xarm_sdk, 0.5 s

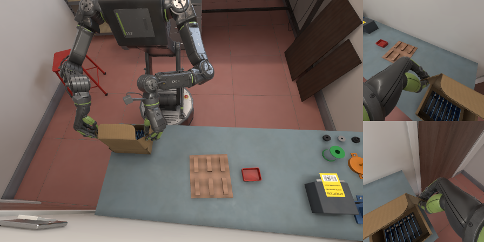R 618 -117 158, 30 46 -83, 65 -74 -17, 0, tips 14 38 124, 21 51 126, 4 54 125, -12 47 122, -28 49 110. L 617 113 160, 31 -46 -83, -65 -74 17, 0, tips 14 -38 124, 24 -50 126, 7 -53 125, -10 -42 56, -22 -42 51. Base. Camera 872 327 813, -45 -11 -88, -8 99 -8
right.set_servo_cartesian([617.9, -116.5, 158.0, -168.2, -31.6, 35.4])
right.set_gripper_position(0)
right.move_thumb(14.1, 38.4, 123.9)
right.move_index(21.3, 51.3, 125.6)
right.move_middle(3.6, 53.6, 125.3)
right.move_ring(-12.2, 46.6, 121.7)
right.move_little(-27.6, 49.0, 109.7)
left.set_servo_cartesian([616.9, 113.4, 160.2, 168.2, -32.2, -34.6])
left.set_gripper_position(0)
left.move_thumb(14.3, -37.9, 124.1)
left.move_index(24.3, -49.8, 125.5)
left.move_middle(7.1, -52.8, 125.0)
left.move_ring(-10.1, -42.5, 56.2)
left.move_little(-22.0, -42.0, 51.1)
base.move(0.0, 0.0, 0.0)

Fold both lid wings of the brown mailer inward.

right.set_servo_cartesian([594.5, -84.5, 148.3, -159.9, -33.8, 15.3])
right.move_thumb(17.4, 49.1, 120.6)
right.move_index(20.4, 45.2, 122.9)
right.move_middle(4.7, 48.3, 122.9)
right.move_ring(-12.2, 47.4, 121.7)
right.move_little(-27.5, 49.0, 109.7)
left.set_servo_cartesian([594.4, 80.2, 151.5, 159.0, -34.4, -13.7])
left.move_thumb(17.3, -50.7, 119.9)
left.move_index(22.1, -42.9, 122.8)
left.move_middle(5.9, -46.5, 122.5)
left.move_ring(-10.6, -41.9, 56.7)
left.move_little(-21.6, -42.0, 51.2)
